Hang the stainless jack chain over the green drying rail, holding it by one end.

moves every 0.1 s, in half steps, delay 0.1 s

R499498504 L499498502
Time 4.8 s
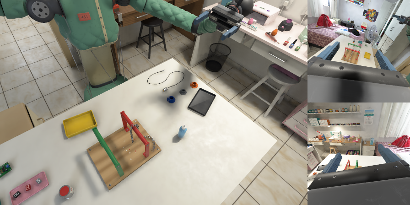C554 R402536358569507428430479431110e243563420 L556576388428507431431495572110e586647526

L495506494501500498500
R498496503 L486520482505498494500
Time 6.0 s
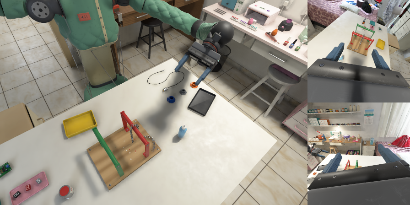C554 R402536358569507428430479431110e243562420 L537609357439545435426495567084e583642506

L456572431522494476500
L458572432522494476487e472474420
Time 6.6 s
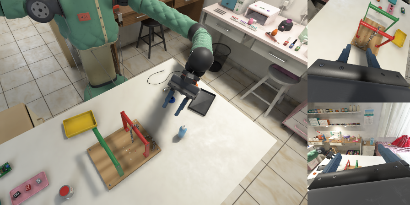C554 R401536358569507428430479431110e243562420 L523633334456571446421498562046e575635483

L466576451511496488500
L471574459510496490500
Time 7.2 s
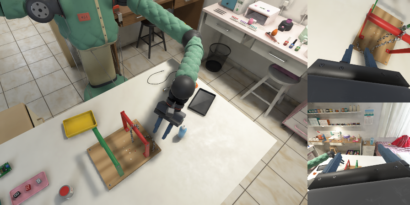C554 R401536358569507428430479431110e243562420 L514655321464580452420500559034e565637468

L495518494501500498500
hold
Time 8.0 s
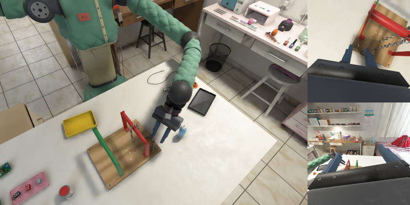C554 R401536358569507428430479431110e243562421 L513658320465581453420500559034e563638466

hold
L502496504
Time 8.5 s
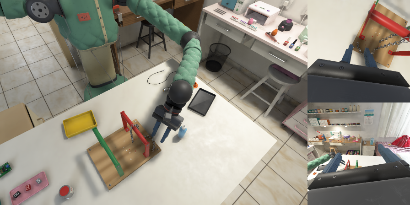C554 R402536358569507428430479431110e243562421 L514658320465581453420500559034e563638467

L491530489
L486544482500502500500
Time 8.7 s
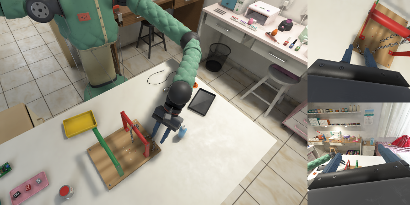C554 R401535358569507428430479431110e243562420 L513660319465581453420500559034e563639466

L487548481
L486544482
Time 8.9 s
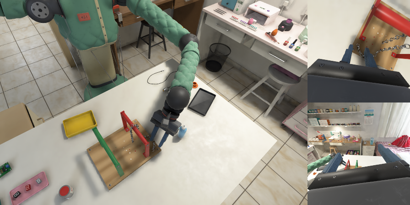C554 R401536358569507428430479431110e243562421 L512665317465581453420500560034e561641465

L488536486497500500500e479516482
L491526491
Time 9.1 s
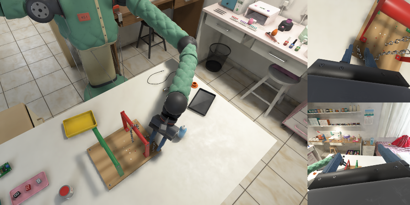C554 R402536358569507428430479431110e244562420 L510670315465581453420500560034e559643463

L495516494
L497508498
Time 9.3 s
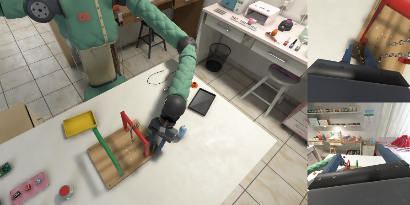C554 R402536358569507428430479431110e244562420 L509673314464581453420500560034e558644463

hold
L500498503
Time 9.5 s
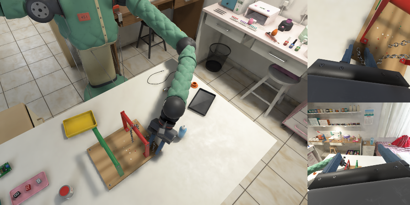C554 R401536358569507428430479431110e243562420 L509673314464581453420500560034e557645462

L500496503500500500466
hold
L500496503
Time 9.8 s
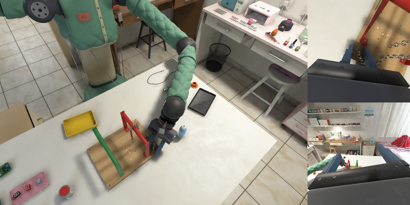C554 R401536358569507428430479431110e243562421 L509674314465581453420500560034e557645462

hold
hold
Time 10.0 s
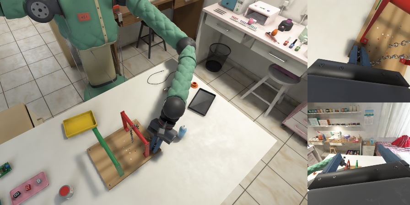C554 R401536358569507428430479431110e243562421 L509673314465581453420500560010e557645462

hold
hold
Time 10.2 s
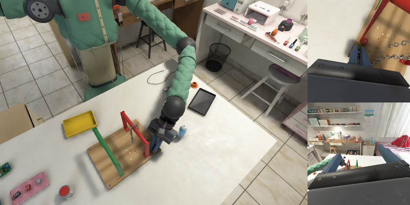C554 R401536358569507428430479431110e243562421 L509673314465581453420500560010e557645462

hold
hold
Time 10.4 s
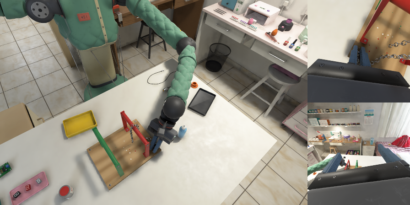C554 R401536358569507428430479431110e243562420 L509673314465581453420500560010e557645462

L507478510
L516458519
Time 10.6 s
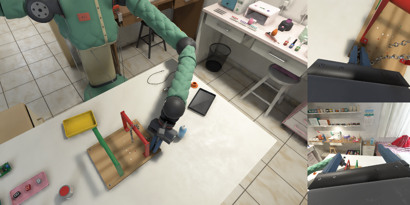C554 R401536358569507428430479431110e243562420 L509673314465581453420500560010e557645462

L525430530
L525414538
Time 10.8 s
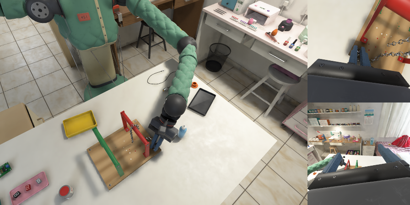C554 R402536358569507428430479431110e244562420 L510670315465581453420500560010e559643463

L519398541501500498500e526452512
L508394543501502496500
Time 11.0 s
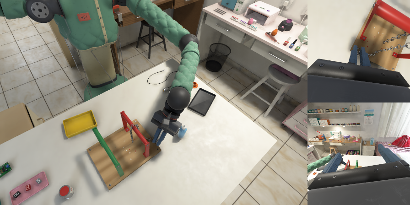C554 R402536358569507428430479431110e243562420 L513662319465581452420500560010e562641466

L499386542501502491500
L492386539501502488500
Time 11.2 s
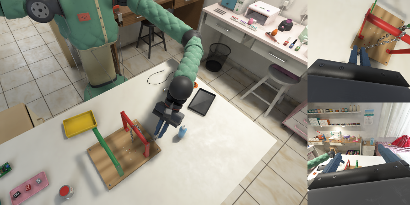C554 R402536358569507428430479431110e243562421 L514651323466581453420502560010e565635468

L485388534499502487500e505440489
L482388531498504486500e504434488
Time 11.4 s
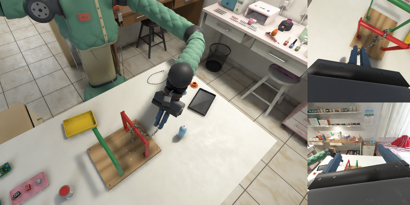C554 R401535358569507428430479431110e243562421 L513640326469583453421504561010e567629468

R499496504 L478388524499504487500e495430479
L475388517501504486500
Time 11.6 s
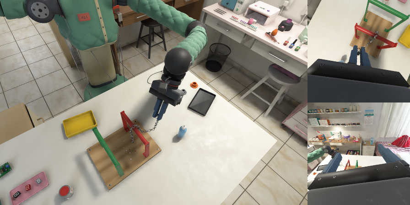C554 R402536358569507428430479431110e243562421 L511628330473584453422509562010e568622468

L473386507499504484500
L470390500499502484500
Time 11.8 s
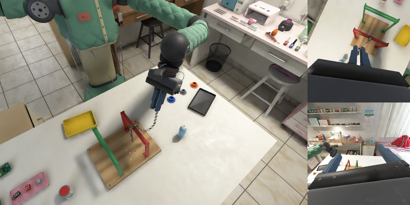C554 R401535358569507428430479431110e243562420 L509617331476585453423513563010e568614466

Re505494496 L464390491499502484500e462422453
L455396484499504482500e455420450
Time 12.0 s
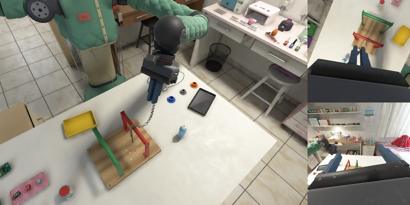C554 R401536358569507428430479431110e243562420 L507609331479586453424516563010e565607463

L446402473499504482500e440422439
L437414464500504480500e428426433
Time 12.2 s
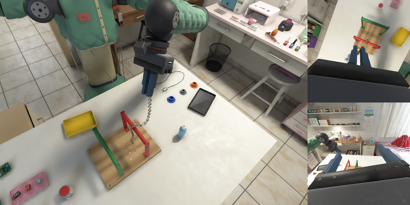C554 R401536358569507428430479431110e243562421 L501596329485587453427522564010e562598458

L430430457498504479500e422434434
L421444452496504478500e415438433
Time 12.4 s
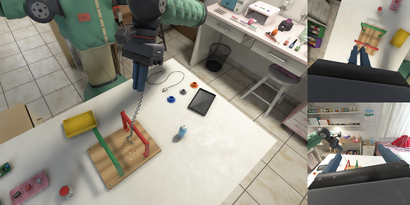C554 R401536358569507428430479431110e243562421 L497589326489588454428525565010e555590452

L414472452496504478500e413452437
L408498453498504479500
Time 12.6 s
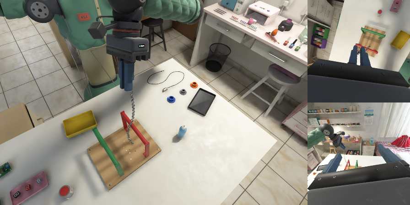C554 R401536358569507428430479431110e243562420 L487581320497588453433533566010e547583446

L408528456499504482500
R502496504 L415548458497504483500
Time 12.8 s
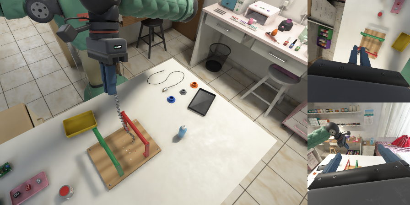C554 R401536358569507428430479431110e244562421 L477581315503588453436538567010e539579440

L422560461496504485500e428514450
R504496505 L422566461497504483500e424514452
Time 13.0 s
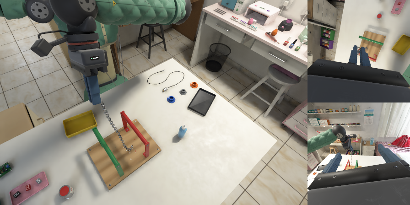C554 R401536358569507428430479431110e244561421 L468586310508588453440542568010e531579435

L426566459499504484500e418518450
L427568454499504484500e412522451
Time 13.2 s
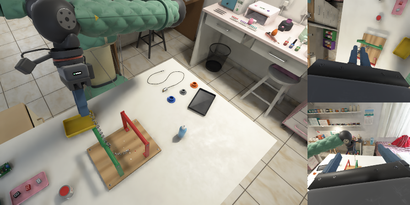C554 R401536358569507428430479431110e244561421 L460593305512587452443546568010e525580431

L435570453496502485500e414526455
L438578453497502483500e408532456
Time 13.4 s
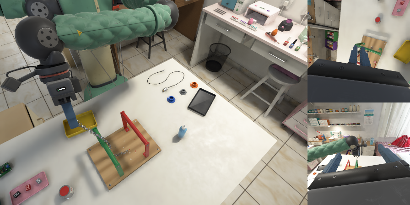C554 R401535358569507428430479431110e244561421 L455598302515586452446548569010e517582426

L445584457498504486500e417538462
L451590465499504487500e421544465
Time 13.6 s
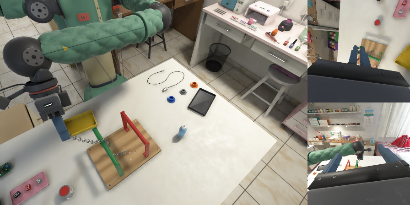C554 R401536358569507428430479431110e244561421 L446608295521585451450552569010e509584423

L464596474498502489500e439550475
L471604482498502489500e446556478
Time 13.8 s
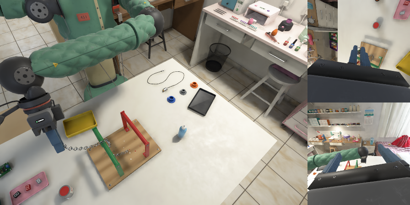C554 R401536358569507428430479431110e244560421 L441618291524584451454555570010e503588420

L486608492499502492500e466560485
L498608503499502494500e483566490
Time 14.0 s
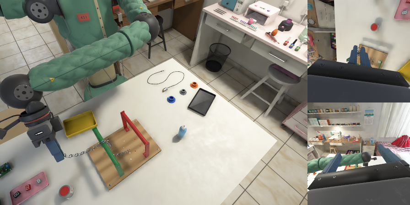C554 R401536358569507428430479431110e244560421 L438629288527582450456557570010e499592418

L513610512498502496500e501566496
L521606518e510562500
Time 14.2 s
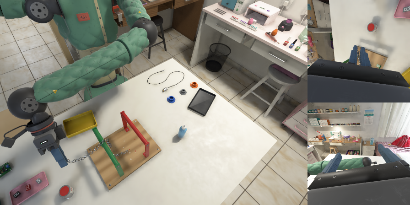C554 R401535358569507428430479431110e244560421 L437640288529582450458558570010e499598417

L525594523e516558505
L525580523500500500500e515552506
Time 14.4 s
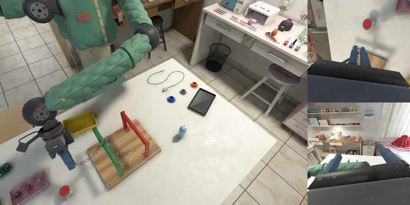C554 R401536358569507428430479431110e244560421 L439652289529581449459559570010e502604418

L524566522e513546507
L520558520e508542506
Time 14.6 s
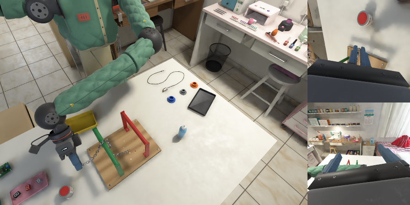C554 R402535358569507428430479431110e244560421 L442661291529581449459559570010e505608419

L517542515e500528500
L512528511e497522500
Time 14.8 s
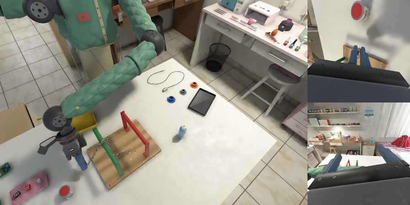C554 R401535358569507428430479431110e244560421 L444667293529581449459559570010e507612420

L506514509
hold
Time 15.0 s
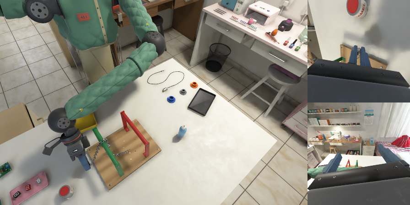C554 R401536358569507428430479431110e244561421 L445671294530581449459559570010e509613421

hold
hold
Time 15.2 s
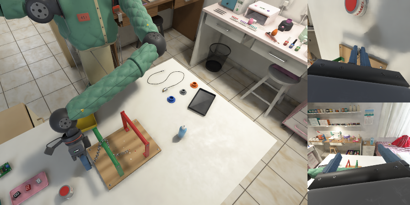C554 R402535358569507428430479431110e244560421 L446672295529581449459559570010e509614421

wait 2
L500496503500500500524
hold
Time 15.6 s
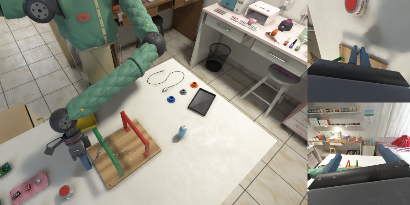C554 R402536358569507428430479431110e244560421 L446672295529581449459559570010e509614421

hold
hold
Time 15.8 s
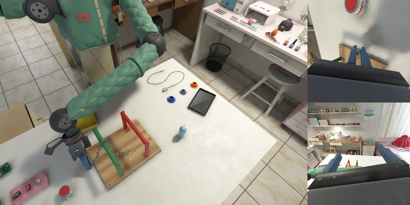C554 R401536358569507428430479431110e244560421 L446672295529581449459559570023e509614421

hold
hold
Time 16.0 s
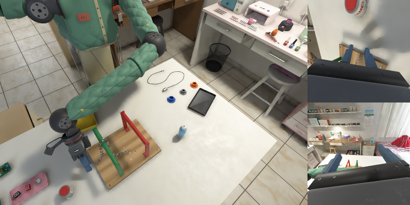C554 R401536358569507428430479431110e244560421 L446672295529581449459559570034e509614421

L499490504
L493474507
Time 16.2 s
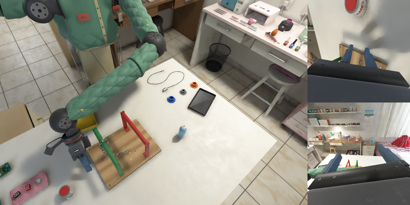C554 R401536358569507428430479431110e244560421 L446672295529581449459559570034e509614421

L485454511
L475432517e483474493
